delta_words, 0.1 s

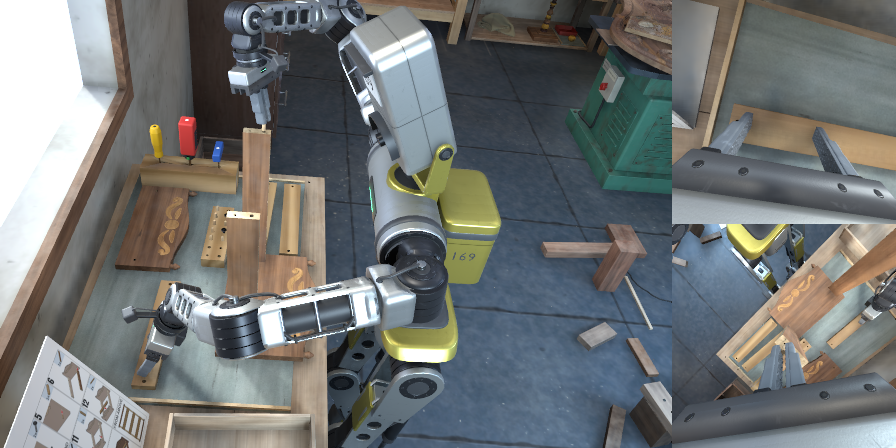R -80 703 1106, 21 97 -12, -50 0 -87, 6. L -290 1126 781, -42 91 0, 0 0 100, 84. Base. Camera 1166, 7 67 74, 99 -11 0

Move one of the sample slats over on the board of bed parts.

R left 1 down 3 near 1 close 6 L right 5 down 9 near 1 tipright 1 B500500500
